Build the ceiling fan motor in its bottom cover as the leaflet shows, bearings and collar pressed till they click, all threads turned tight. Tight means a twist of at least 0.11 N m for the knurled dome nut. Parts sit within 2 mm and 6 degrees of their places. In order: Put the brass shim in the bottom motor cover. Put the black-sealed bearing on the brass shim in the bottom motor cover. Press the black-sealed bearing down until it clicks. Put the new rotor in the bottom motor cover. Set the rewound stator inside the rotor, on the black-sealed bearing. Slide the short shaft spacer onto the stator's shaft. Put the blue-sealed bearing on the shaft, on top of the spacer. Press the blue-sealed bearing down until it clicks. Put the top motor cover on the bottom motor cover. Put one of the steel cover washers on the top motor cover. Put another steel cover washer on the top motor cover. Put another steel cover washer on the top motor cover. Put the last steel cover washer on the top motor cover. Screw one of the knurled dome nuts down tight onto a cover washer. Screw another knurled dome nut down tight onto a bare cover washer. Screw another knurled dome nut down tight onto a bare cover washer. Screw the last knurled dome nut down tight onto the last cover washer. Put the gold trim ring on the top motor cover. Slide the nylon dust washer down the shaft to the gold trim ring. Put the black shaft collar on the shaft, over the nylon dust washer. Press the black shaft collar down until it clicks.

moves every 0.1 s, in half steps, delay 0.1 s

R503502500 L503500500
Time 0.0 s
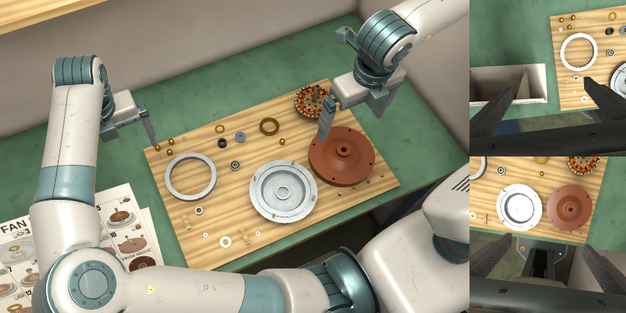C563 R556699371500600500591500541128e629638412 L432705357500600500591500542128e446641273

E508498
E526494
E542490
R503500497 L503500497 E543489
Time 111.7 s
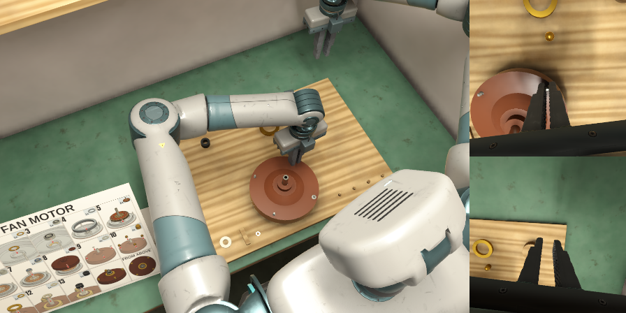C563 R555743458500600500594500533018e625659411 L533767383500600500589500546006e453686361

hold
hold
hold
hold
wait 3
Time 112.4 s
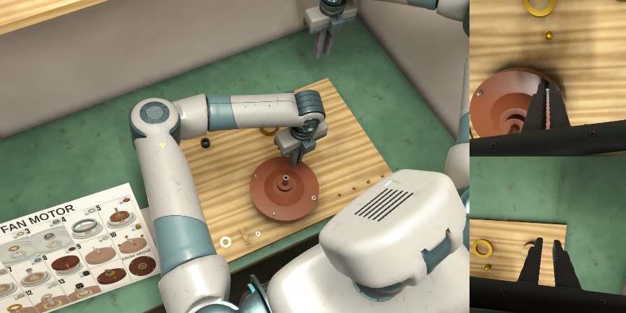C563 R555743458500600500594500533018e625659411 L534767383500600501589500546006e453686361

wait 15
L500500497500500500500
hold
hold
hold
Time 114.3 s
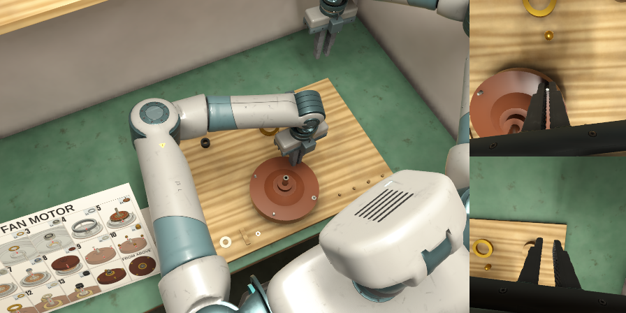C563 R555742457500600500594500533018e625659411 L534767383500600501589500546006e453686361

L500500497500500500500
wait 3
L500500497500500500505
hold
hold
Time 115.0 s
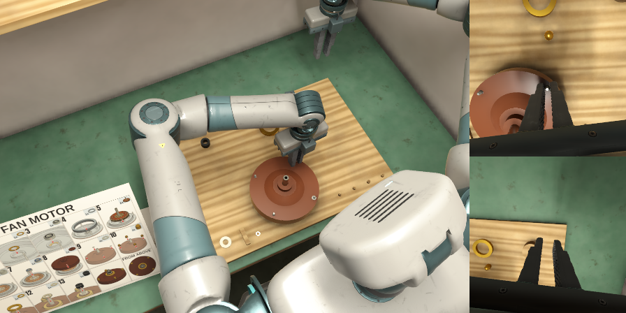C563 R555742457500600500594500533018e625659411 L534767383500600501589499546011e453686361

hold
L498502499
L498502499500500500497
hold
hold
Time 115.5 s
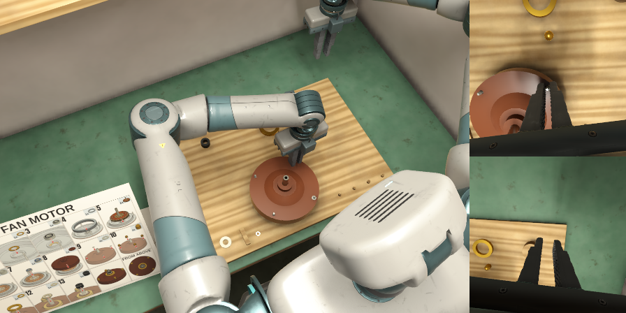C563 R555742457500600500594500533018e625659411 L534767383500600501589499546007e453686361

hold
L500500493
L502500487498500499500
L504500485
hold
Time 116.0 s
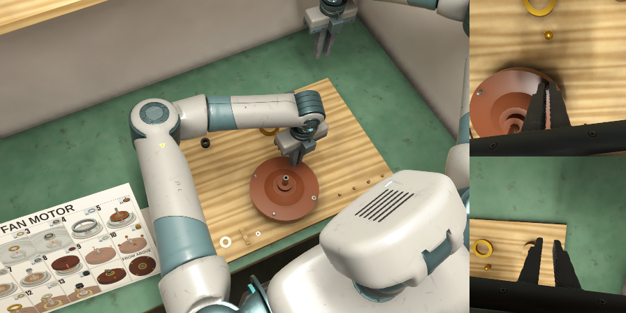C563 R555743457500600500594500533018e625659411 L534767382500600501589499546007e453686361

hold
hold
hold
L498502496499500502500
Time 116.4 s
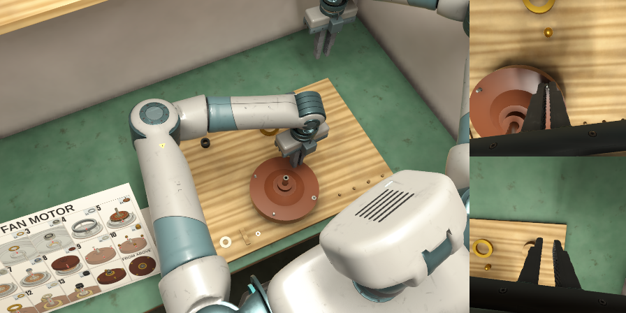C563 R555743457500600500594500533018e625659411 L534767381501600500589499546007e453686361

hold
hold
L502502491
L502500487
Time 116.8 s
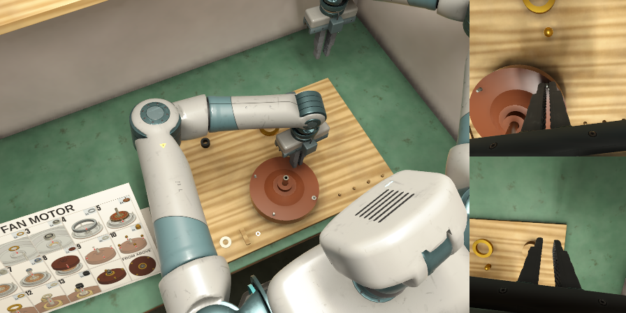C563 R555742457500600500594500533018e625659411 L534767381500600500589500546007e453686361

L505498484
L505496484
L504496488
hold
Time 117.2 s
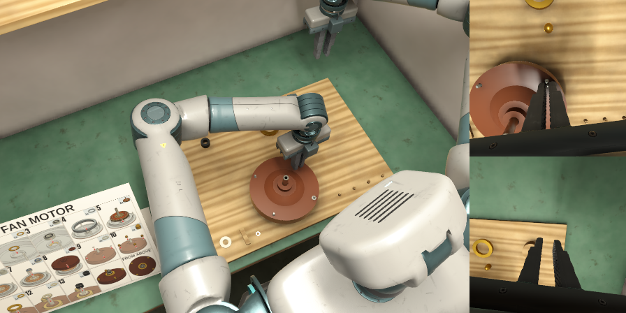C563 R555742457500600500594500533018e625659411 L535767379500600500589500546007e454686361

hold
hold
L500502497500500500493
hold
hold
